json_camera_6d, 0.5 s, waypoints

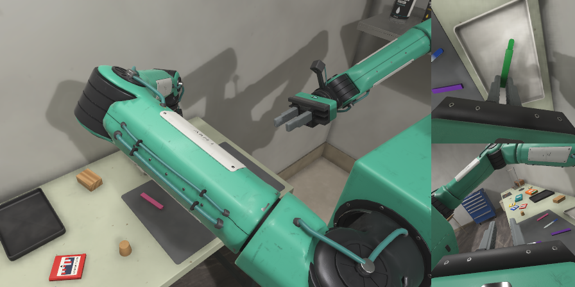R 161 -47 766, -79 43 -44, -59 -31 75, 27. L -144 -2 1007, -4 77 64, -19 -63 75, 12. Camera 684, 5 -77 -64
{"right": {"position": [0.161, -0.047, 0.766], "rotation": [-0.184, -0.847, -0.498, -0.586, -0.312, 0.748], "gripper": 0.027}, "left": {"position": [-0.144, -0.002, 1.007], "rotation": [-0.980, 0.097, -0.172, -0.194, -0.632, 0.750], "gripper": 0.012}}

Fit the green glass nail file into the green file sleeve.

{"right": {"position": [0.161, -0.047, 0.766], "rotation": [-0.185, -0.847, -0.499, -0.586, -0.312, 0.748], "gripper": 0.027}, "left": {"position": [-0.145, 0.006, 1.014], "rotation": [-0.980, 0.096, -0.173, -0.194, -0.632, 0.750], "gripper": 0.000}}
